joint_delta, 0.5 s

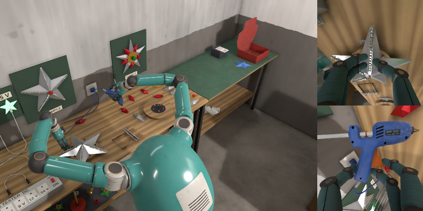R joints 136 76 -94 97 80 -45 -109, 710 -177 173, 68 27 -68, -73 29 -62, 40, tips 0 -38 146, 12 34 147, -12 4 147. L joints 127 78 -87 86 -62 88 17, 557 255 96, -12 -21 -97, 95 -32 -4, 11, tips 0 14 145, 12 -14 146, -12 -14 146. Torso joints 298. Base. Camera -544 591 1223, 56 -55 -62, -69 -73 2

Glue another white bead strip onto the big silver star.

R502501501500501498499485t500516497i500491499m500480489 L573407528572493532474501t500501500i500500500m500500500 T499 B500500500
